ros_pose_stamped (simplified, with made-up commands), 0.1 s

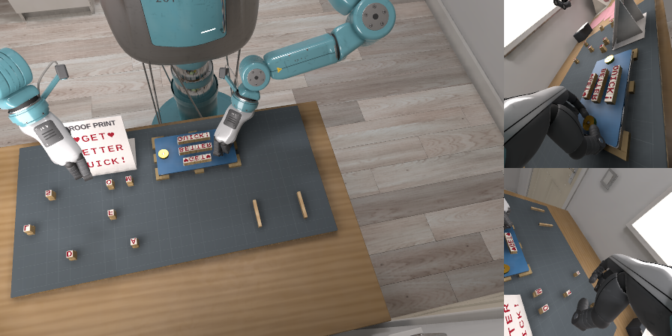R 480 -271 185, 0 0 -100, 91 41 0, 21, tips 17 22 106, 17 72 107, 6 44 74. L 408 48 30, 0 0 -100, -76 65 0, 12, tips 23 -27 106, 18 -64 108, 6 -45 63. Base. Camera 868 -30 876, -41 14 -90, 22 97 5
right_pose: {position: {x: 0.4799, y: -0.2712, z: 0.1846}, orientation: {x: 0.543, y: 0.840, z: 0.000, w: 0.000}}
right_gripper: {position: 0.0214}
right_thumb: {thumb_x: 0.0169, thumb_y: 0.0215, thumb_z: 0.1062}
right_index: {index_x: 0.0169, index_y: 0.0722, index_z: 0.1072}
right_middle: {middle_x: 0.0065, middle_y: 0.0437, middle_z: 0.0742}
left_pose: {position: {x: 0.4080, y: 0.0481, z: 0.0304}, orientation: {x: -0.419, y: 0.908, z: 0.002, w: 0.002}}
left_gripper: {position: 0.0119}
left_thumb: {thumb_x: 0.0226, thumb_y: -0.0274, thumb_z: 0.1064}
left_index: {index_x: 0.0178, index_y: -0.0639, index_z: 0.1079}
left_middle: {middle_x: 0.0064, middle_y: -0.0446, middle_z: 0.0632}
base: {forward: 0.0000, left: 0.0000, turn_left: 0.000}

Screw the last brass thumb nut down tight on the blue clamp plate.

right_pose: {position: {x: 0.4801, y: -0.2714, z: 0.1845}, orientation: {x: 0.543, y: 0.840, z: 0.000, w: 0.000}}
right_gripper: {position: 0.0216}
right_thumb: {thumb_x: 0.0166, thumb_y: 0.0209, thumb_z: 0.1064}
right_index: {index_x: 0.0169, index_y: 0.0724, index_z: 0.1073}
right_middle: {middle_x: 0.0057, middle_y: 0.0431, middle_z: 0.0739}
left_pose: {position: {x: 0.4078, y: 0.0472, z: 0.0295}, orientation: {x: -0.451, y: 0.893, z: 0.000, w: 0.000}}
left_gripper: {position: 0.0155}
left_thumb: {thumb_x: 0.0221, thumb_y: -0.0244, thumb_z: 0.1064}
left_index: {index_x: 0.0173, index_y: -0.0664, index_z: 0.1080}
left_middle: {middle_x: 0.0065, middle_y: -0.0442, middle_z: 0.0633}
base: {forward: 0.0000, left: 0.0001, turn_left: 0.000}
